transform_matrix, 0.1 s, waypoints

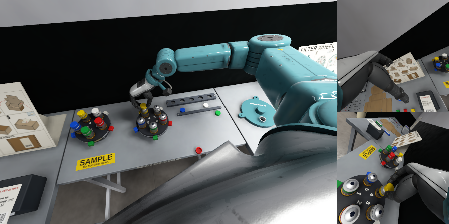R 469 -130 149, 0 0 -100, 49 87 0, 20, tips 15 27 124, 24 62 125, 6 62 125. L 446 351 529, 0 0 -100, -100 0 0, 96, tips 15 12 123, 21 -106 124, 4 -106 125. Base. Head -31 54. Camera 104 -38 590, 51 -31 -81, -52 -85 0
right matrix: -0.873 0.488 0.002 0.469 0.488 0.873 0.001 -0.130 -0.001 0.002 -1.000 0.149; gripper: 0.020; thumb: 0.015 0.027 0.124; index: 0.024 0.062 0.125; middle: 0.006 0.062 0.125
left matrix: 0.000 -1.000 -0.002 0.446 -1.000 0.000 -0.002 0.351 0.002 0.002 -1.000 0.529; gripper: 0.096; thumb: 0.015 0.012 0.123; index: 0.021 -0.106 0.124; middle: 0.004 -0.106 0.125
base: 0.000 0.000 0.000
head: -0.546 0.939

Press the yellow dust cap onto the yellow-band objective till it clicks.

right matrix: -0.877 0.481 0.001 0.468 0.481 0.877 0.004 -0.130 0.001 0.004 -1.000 0.149; gripper: 0.005; thumb: 0.016 0.046 0.118; index: 0.022 0.053 0.122; middle: 0.006 0.053 0.121
left matrix: 0.000 -1.000 0.000 0.445 -1.000 0.000 -0.001 0.351 0.001 0.000 -1.000 0.528
head: -0.543 0.938
